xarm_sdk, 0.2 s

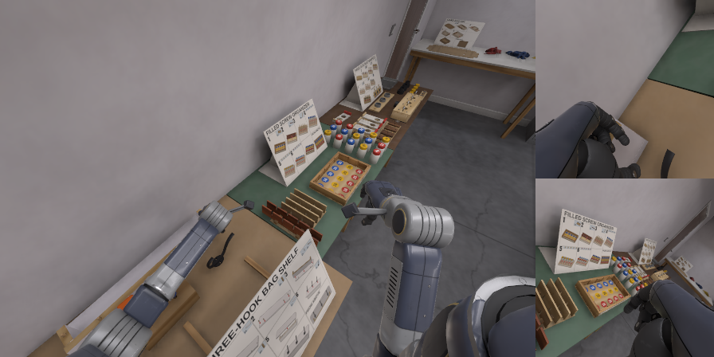R 426 -343 1218, 25 -9 -96, 91 -33 27, 42, tips 15 8 125, 15 86 126, 6 44 74, -10 40 66, -21 39 59. L 587 59 1015, 1 0 -100, -97 -24 -1, 15, tips 15 -26 124, 15 -67 125, 7 -43 74, -10 -40 66, -21 -39 60. Base. Camera 113 -17 1706, 69 -14 -71, -20 -98 0
right.set_servo_cartesian([426.1, -343.5, 1218.4, 164.6, -0.2, 70.0])
right.set_gripper_position(368)
right.move_thumb(14.9, 8.0, 124.6)
right.move_index(15.1, 85.6, 125.8)
right.move_middle(6.0, 43.5, 74.3)
right.move_ring(-9.6, 40.0, 66.4)
right.move_little(-21.3, 39.1, 59.1)
left.set_servo_cartesian([586.8, 58.8, 1015.0, -179.6, -0.3, -76.0])
left.set_gripper_position(129)
left.move_thumb(14.9, -25.8, 124.3)
left.move_index(15.2, -67.4, 125.4)
left.move_middle(6.5, -43.3, 74.5)
left.move_ring(-9.9, -40.3, 66.1)
left.move_little(-21.4, -39.1, 59.8)
base.move(0.0, 0.0, 0.0)

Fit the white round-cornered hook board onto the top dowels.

right.set_servo_cartesian([426.5, -343.6, 1218.3, 164.6, -0.2, 70.0])
right.set_gripper_position(367)
right.move_thumb(15.0, 8.6, 124.5)
right.move_index(15.1, 85.7, 125.8)
right.move_middle(6.0, 43.5, 73.6)
right.move_ring(-9.8, 39.9, 65.9)
right.move_little(-21.4, 39.1, 59.7)
left.set_servo_cartesian([560.5, 81.9, 1002.9, -179.9, -0.1, -66.5])
left.set_gripper_position(131)
left.move_thumb(15.0, -25.6, 124.3)
left.move_index(15.1, -67.6, 125.4)
left.move_middle(6.5, -43.2, 74.5)
left.move_little(-21.1, -39.1, 59.9)
